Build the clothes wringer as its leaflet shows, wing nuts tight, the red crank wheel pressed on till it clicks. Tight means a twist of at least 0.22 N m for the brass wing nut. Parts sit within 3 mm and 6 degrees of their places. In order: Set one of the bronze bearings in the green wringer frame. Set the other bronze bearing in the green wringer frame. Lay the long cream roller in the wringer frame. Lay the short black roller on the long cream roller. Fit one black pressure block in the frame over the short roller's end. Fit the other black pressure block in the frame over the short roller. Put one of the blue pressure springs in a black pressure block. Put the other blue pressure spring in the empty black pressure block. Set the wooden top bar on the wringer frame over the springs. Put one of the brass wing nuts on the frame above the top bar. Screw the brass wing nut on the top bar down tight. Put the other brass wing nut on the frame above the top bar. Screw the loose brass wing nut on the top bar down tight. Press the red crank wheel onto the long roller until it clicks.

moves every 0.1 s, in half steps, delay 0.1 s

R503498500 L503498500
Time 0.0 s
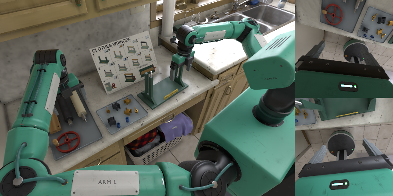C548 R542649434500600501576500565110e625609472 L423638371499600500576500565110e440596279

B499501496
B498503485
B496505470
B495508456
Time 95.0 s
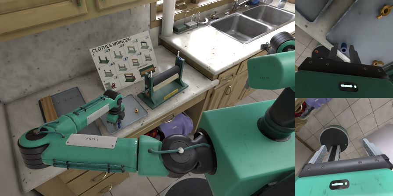C548 R629644408500600501598500521110e719611401 L460707395500600500534500594034e422621314

hold
hold
hold
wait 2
L501468498500500500507
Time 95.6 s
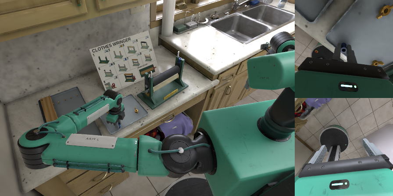C548 R629644408500600501598500521110e719611401 L460707395500600500534500594017e422621314

L505436504500502500500
L518414522500508500500
L534410543500516500500
L545410559499520502500
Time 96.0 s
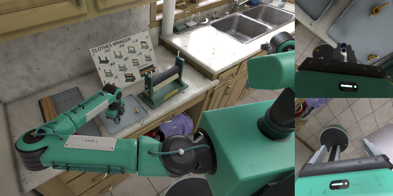C548 R629644407500600501598500521110e719611401 L461696396500600500536499593018e422619314

L548414565499520502500
L548418568500520500500
L548420568501520498500e524452581
L550420569501520498500
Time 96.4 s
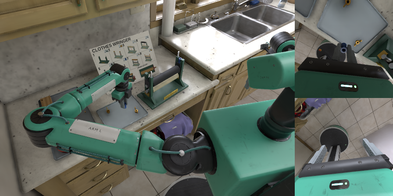C548 R629644408500600501598500521110e719611401 L470678410500600500549500587018e424612329

L550420572500520500500
L551424570500520500500
L553424571502520501500
L557426569502520501500
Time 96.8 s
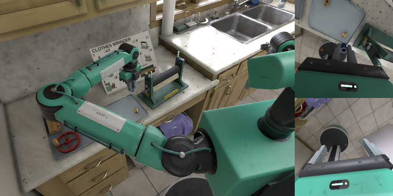C548 R629644408500600501598500521110e719610401 L481662425500600499561500579018e431603345

L561430568500520500500e553458577
L563442559501518498500
L562452550503516500500
L551470536502512501500
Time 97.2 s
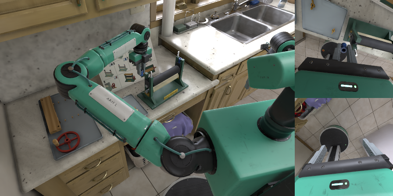C548 R629644408500600501598500521110e719610401 L494648439500600499572500569018e441594361

L538484523500508500500
L519494508
hold
L500498497
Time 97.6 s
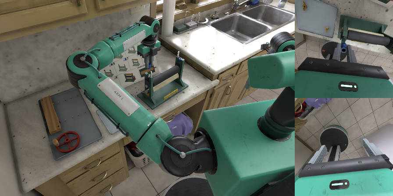C548 R629644408500600501598500521110e719610401 L502644445500600500576500565018e447592368

hold
L500502497
L498520499500502500500
L497540500e498516506
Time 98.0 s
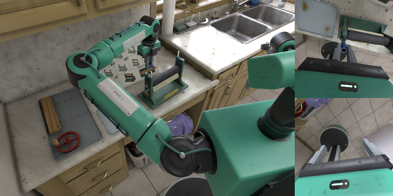C548 R629644408500600501598500521110e719610401 L502644445500600500576500565018e447592368

L496550499e498518506
L498548499e498518506
L500540497
L501534496
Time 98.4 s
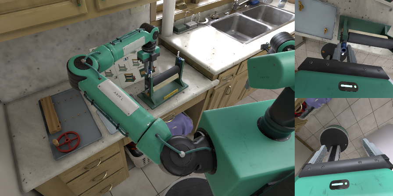C548 R629644408500600501598500521110e719611401 L502654445500600500577500564018e446596369

L500528497
L500526497
L500524497
L500520497
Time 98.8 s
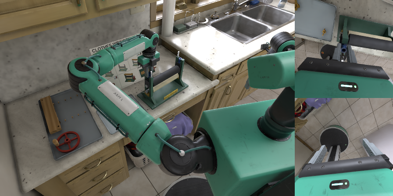C548 R629644408500600501598500521110e719610401 L502660445500600500577500564018e446599370

L498510499
hold
hold
hold
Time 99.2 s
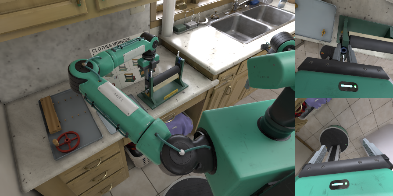C548 R629644408500600501598500521110e719610401 L502663445500600500577500564018e445600370

L501496498500500500540
L501496498500500500540
L500494497500500500540
L500490497500500500540
L500464497500500500540
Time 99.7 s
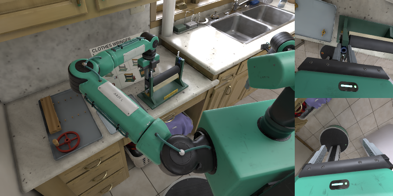C548 R629644408500600501598500521110e719610401 L502663445500600500577500564026e446600370

L497436497500500500535e507470495
L485416493
L467420486
L438454475500502500500
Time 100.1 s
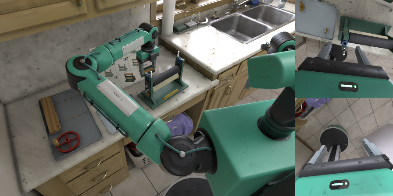C548 R629644408500600501598500521110e719610401 L500650444500600500577500564072e446595368

L411494467
L395520461500504500500e452526438
L395530461e456524436
L398532464500502500500e461526437
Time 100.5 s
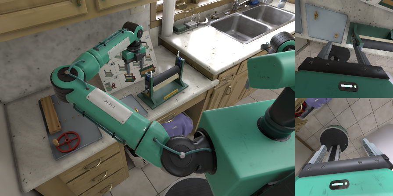C548 R629644408500600501598500521110e719610401 L481649438500600500578500562072e438597357

L401532463500502500500e465528441
L399534462500504500500
L399534462
L398534464500502500500
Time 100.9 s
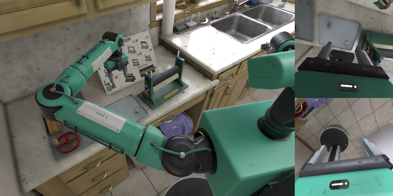C548 R629644408500600501598500521110e719610401 L460656431501600500580499561072e430603343

L398534464499502502500
L401532463500504503500e485518455
L401532463
L401530463500502500500
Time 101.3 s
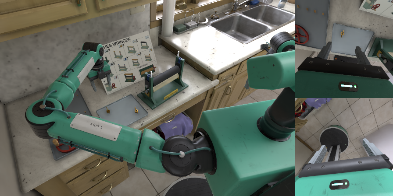C548 R629644408500600501598500521110e719611401 L438663424500600500581500559072e425609332

L401532463500502500500
L399534462502504501500
L401532463
L399532462499502502500e497510482
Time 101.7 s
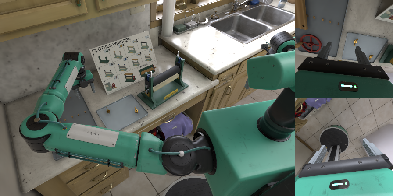C548 R629644408500600501598500521110e719611401 L417671416500600500582499557072e423614323

L401532463499504502500e498506493
L402532465e499510492
L401532463502502501500e498512499
L401530463502502501500e499508507
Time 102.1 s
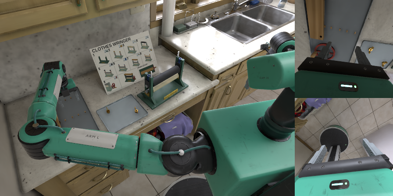C548 R629644408500600501598500521110e719611401 L396678409501600500583500555072e422616319

L401530463502504501500e500506516
L410528468
L422524473500502503500
L442518479
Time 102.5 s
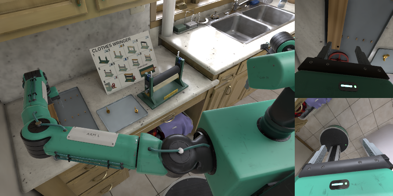C548 R629644408500600501598500521110e719610401 L375685402501600500584499554072e422618321

L461510484
L482502493
L497498497
hold
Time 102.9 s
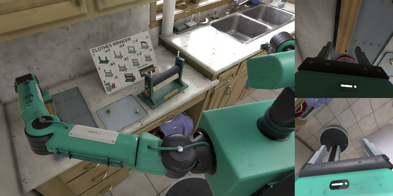C548 R629644408500600501598500521110e719610401 L368687400500600500585500553072e423620324

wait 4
L503496500
hold
hold
hold
L494510513500502500500
L484524526
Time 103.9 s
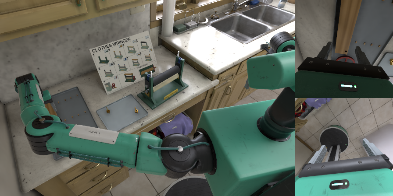C548 R629644408500600501598500521110e719610401 L368687400500600500585500553072e423620324

L486542527
L490554518
L495554506
L498546499
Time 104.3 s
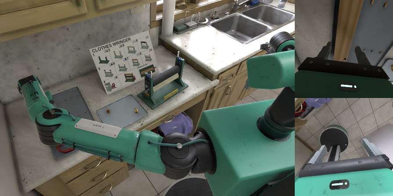C548 R629644408500600501598500521110e719610401 L365696405500600500585500553072e425624335

L503534497
L504524498
L503512500
hold
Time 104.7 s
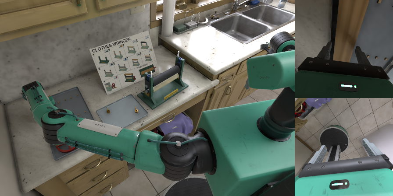C548 R629644408500600501598500521110e719610401 L365705405500600500585500553072e426628337

hold
hold
hold
L503500497
L503502497
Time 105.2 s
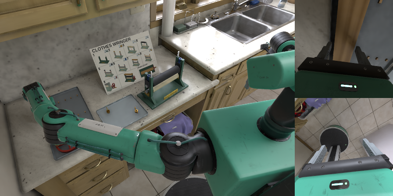C548 R629644408500600501598500521110e719610401 L364705406500600500585500553072e426628338

L501502498
hold
hold
hold
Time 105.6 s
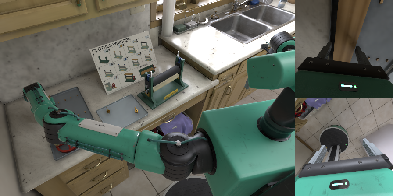C548 R629644408500600501598500521110e719610401 L364706406500600500585500553072e426628338

L503496497500500500460
L503496497500500500460
L504496498500500500460
L504496498500500500490
L504496498500500500490
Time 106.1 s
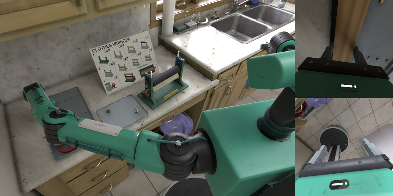C548 R629644408500600501598500521110e719610401 L364706405500600500585500553058e426628338

L501496498499500502490
hold
L501496498500500500500
hold
L504496498
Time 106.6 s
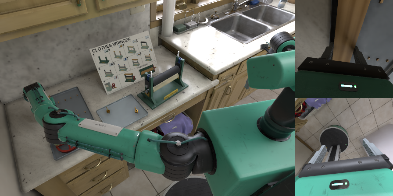C548 R629644408500600501598500521110e719610401 L364706405500600500585500553058e426628338

hold
hold
hold
L507470498e498482496
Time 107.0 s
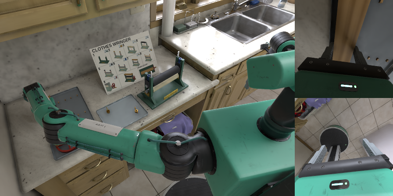C548 R629644408500600501598500521110e719610401 L364706405500600500585500553058e426628338

L517444501500504500500e494466482
L546430507502514501500
L576430511502522501500
L592434513502526501500
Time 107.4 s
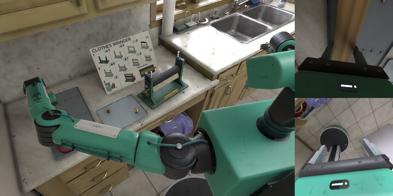C548 R629644408500600501598500521110e719610401 L371696406499600500588500547058e424623333

L595436516503528500500
L597438517503528500500
L595438516502528501500e498482477
L597438517502528501500
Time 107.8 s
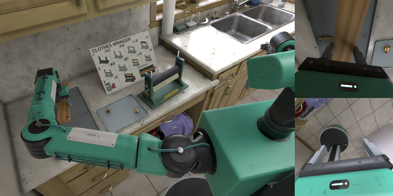C548 R629644408500600501598500521110e719610401 L390684409499600502596501529058e422619321

L597440520502528501500
L598442523502528501500
L598444525502528501500
L598448531502528501500e504482527
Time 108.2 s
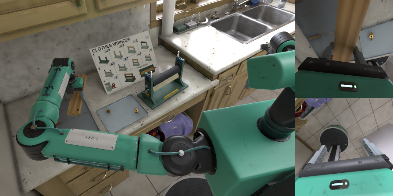C548 R629644408500600501598500521110e719610401 L409672413497600503600503509058e422616318

L599450537502528501500e507476536
L598456541500528500500e509476546
L596462544502526501500e513472554
L594468553502526501500
